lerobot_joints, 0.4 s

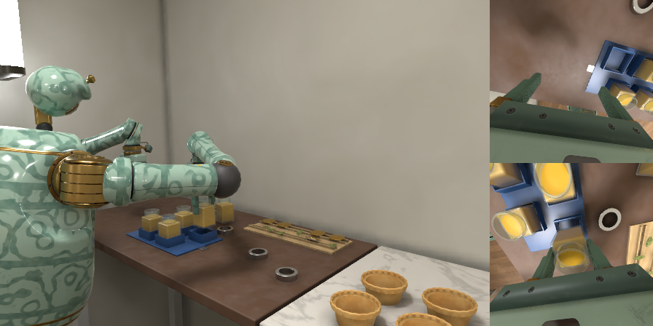R joints 93 25 -74 91 130 -129 22, 525 -103 111, 0 0 -100, 100 -1 0, 56. L joints 92 48 -65 107 144 -140 113, 482 237 153, 0 -1 -100, 0 -100 1, 110. Torso joints 270. Base. Camera -269 -1011 435, 73 67 -14, 67 -74 -2
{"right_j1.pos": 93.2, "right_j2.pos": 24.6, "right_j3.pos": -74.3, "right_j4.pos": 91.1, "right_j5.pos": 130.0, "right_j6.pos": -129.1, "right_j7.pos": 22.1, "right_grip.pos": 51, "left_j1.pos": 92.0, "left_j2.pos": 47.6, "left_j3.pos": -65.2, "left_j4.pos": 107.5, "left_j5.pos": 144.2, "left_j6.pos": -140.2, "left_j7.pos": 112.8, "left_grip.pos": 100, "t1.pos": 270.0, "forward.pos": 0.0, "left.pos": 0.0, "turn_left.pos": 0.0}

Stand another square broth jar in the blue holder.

{"right_j1.pos": 93.0, "right_j2.pos": 23.2, "right_j3.pos": -74.8, "right_j4.pos": 90.6, "right_j5.pos": 129.1, "right_j6.pos": -128.2, "right_j7.pos": 23.3, "right_grip.pos": 42, "left_j1.pos": 92.0, "left_j2.pos": 47.6, "left_j3.pos": -65.2, "left_j4.pos": 107.5, "left_j5.pos": 144.2, "left_j6.pos": -140.1, "left_j7.pos": 112.8, "left_grip.pos": 100, "t1.pos": 270.0, "forward.pos": 0.1, "left.pos": -0.1, "turn_left.pos": 0.0}
